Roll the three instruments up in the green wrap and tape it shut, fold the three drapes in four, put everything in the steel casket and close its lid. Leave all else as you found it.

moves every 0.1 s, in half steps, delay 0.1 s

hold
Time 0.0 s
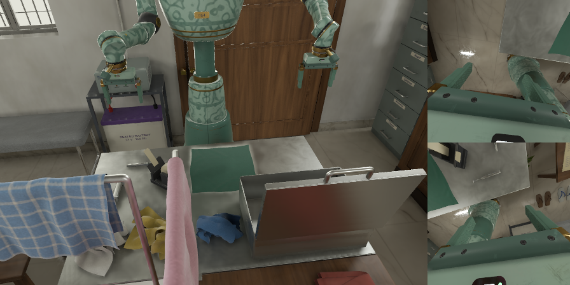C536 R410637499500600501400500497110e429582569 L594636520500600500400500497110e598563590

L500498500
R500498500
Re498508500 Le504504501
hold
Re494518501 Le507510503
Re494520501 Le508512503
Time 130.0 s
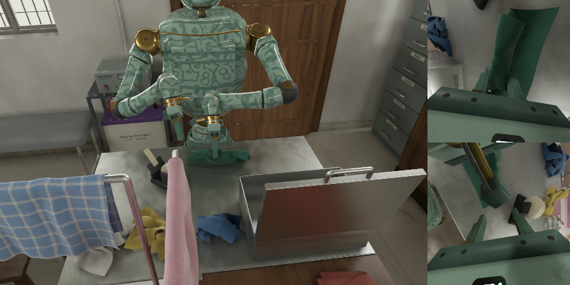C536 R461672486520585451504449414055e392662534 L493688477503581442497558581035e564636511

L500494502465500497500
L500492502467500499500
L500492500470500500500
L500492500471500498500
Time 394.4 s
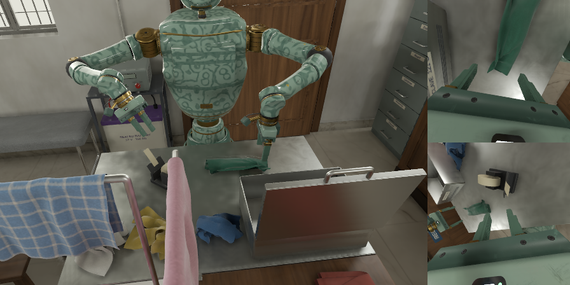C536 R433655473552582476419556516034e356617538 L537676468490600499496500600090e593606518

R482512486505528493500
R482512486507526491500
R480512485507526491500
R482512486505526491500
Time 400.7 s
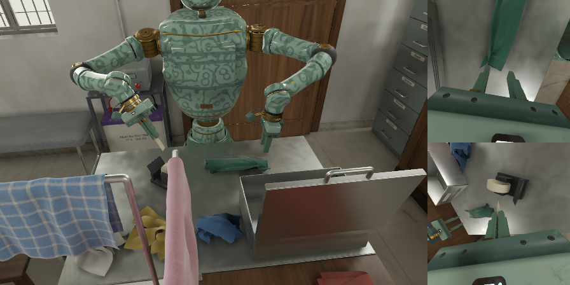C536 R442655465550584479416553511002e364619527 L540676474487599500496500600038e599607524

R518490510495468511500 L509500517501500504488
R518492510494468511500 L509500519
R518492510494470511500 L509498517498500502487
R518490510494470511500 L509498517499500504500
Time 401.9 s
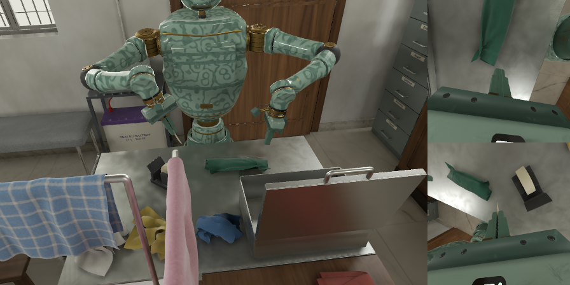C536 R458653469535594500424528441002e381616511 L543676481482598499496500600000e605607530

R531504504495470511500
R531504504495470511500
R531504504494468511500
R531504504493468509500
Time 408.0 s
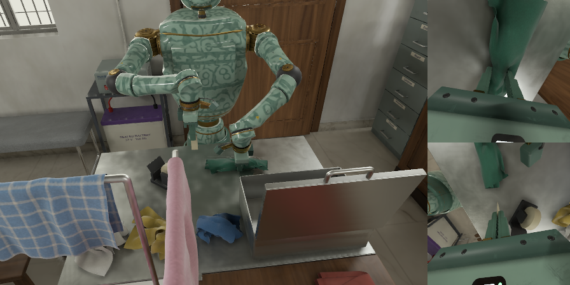C536 R474662471500600500503500400002e408616500 L516695471500595531498469595030e563617504

L500502500500500500495
hold
L500502500500500500495
hold
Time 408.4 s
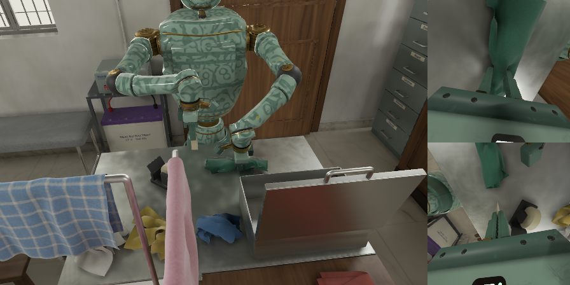C536 R474662471500600500503500400002e408616500 L516695471499595531498469595026e563617504

hold
hold
L500494500488500500500
L500486500478498499500
L500482500476498501500
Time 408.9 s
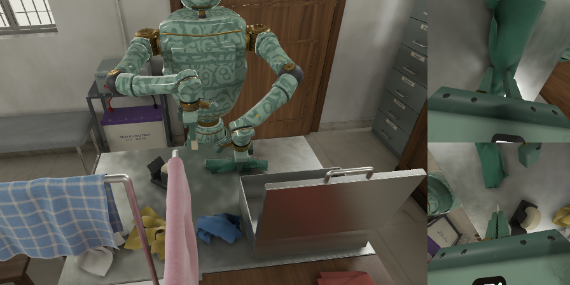C536 R474662471500600500503500400002e408616500 L516694471500597526498474597025e565617505

L498480500478500501500
L498486500474500500500
L500490500471500498500
L502492500471500498500
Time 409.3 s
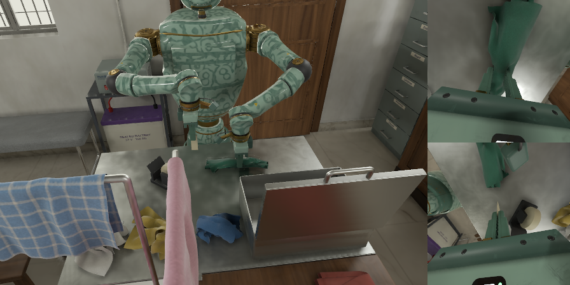C536 R474662471500600500503500400002e408616500 L516691471500600506497494600025e572613507

L500492500471500498500
L500492500470500500500
L500492500470500500500
L500492502469500498500e515492506
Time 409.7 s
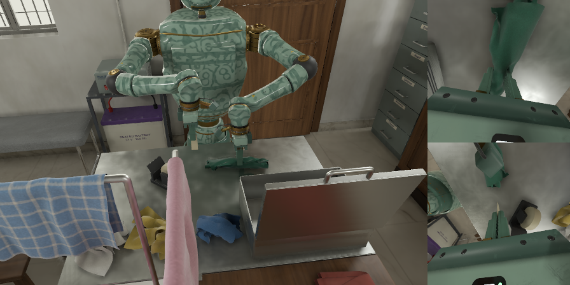C536 R474662471500600500503500400002e408616500 L516690471500599484497516599025e578611509

L500492502469500498500e511494505
L500492500471500498500
L500490500474500500500
L500494500482502501500
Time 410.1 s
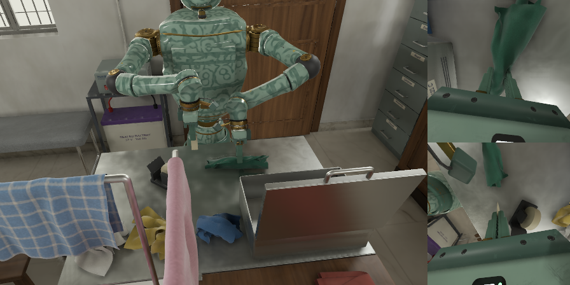C536 R474661471500600500503500400002e408616500 L516688471501593462497538592025e580610510

hold
L498498502
hold
hold
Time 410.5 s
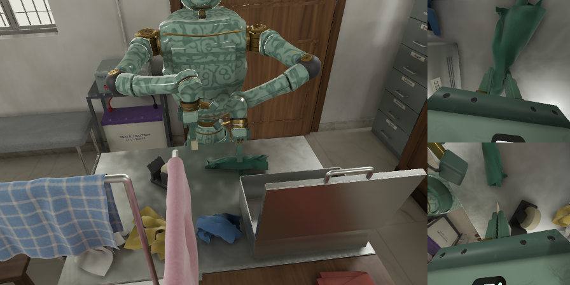C536 R474662471500600500503500400002e408616500 L516688470501590457498543590025e582611511

hold
hold
R501500506 L500500500492498499500
R499500510 L500500500484498498500
R500502512 L500498502482500499500
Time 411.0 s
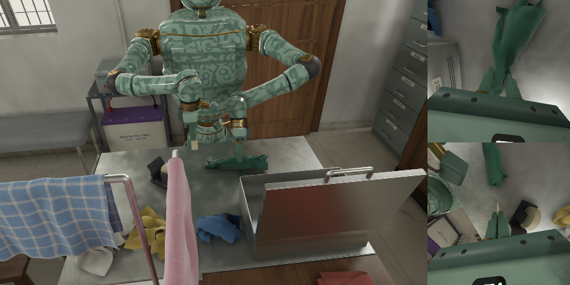C536 R474662472500600500503500400002e408616500 L516688470501589455497545589025e581611511

R500502514 L500496502482502499500
R502502514 L502498500482500499500
R502500512 L500500500482500499500
R500502512 L500498500482500501500
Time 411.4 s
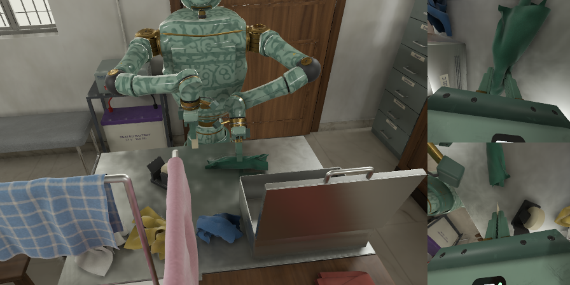C536 R474662474500600500502500400002e407616500 L516688470502582443498557582025e582614511

R500502512 L500496502482500501500
R500502512 L500498502482500499500
R500500512 L498498500482500499500
R500502512 L498498502482500499500
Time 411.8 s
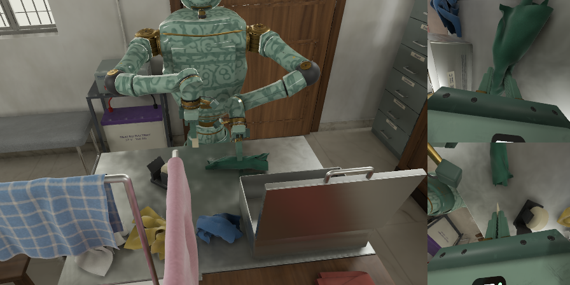C536 R474663477500600500503500400002e407616500 L517688470502574433498567574025e582618512

R502502512 L500498502482500499500e496514501
R502502512 L500498502482500499500
R502500512 L500498500482500501500
R500500512e498510502 L500498502482500501500
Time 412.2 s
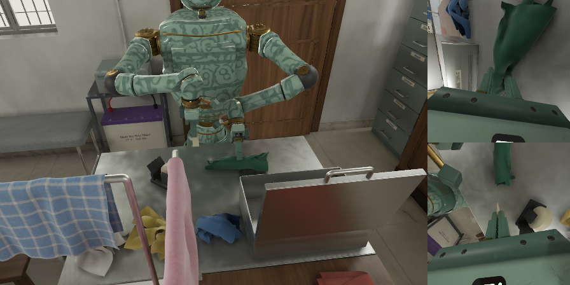C536 R474663479500600500503500400002e406616500 L516688470503564423498577564025e581622512

R502500512e498510502 L500496502482500499500
R502502512e498504500 L498496502482500499500
R500502512 L498498502482500499500
R500502512 L501498504486500500500
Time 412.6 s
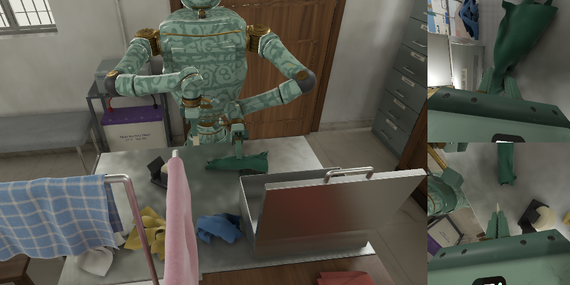C536 R475664481500600500503500400002e406617501 L516687470503553415499585553025e580627513

L499502506492500499500
L499504510
L499506510
L499506510
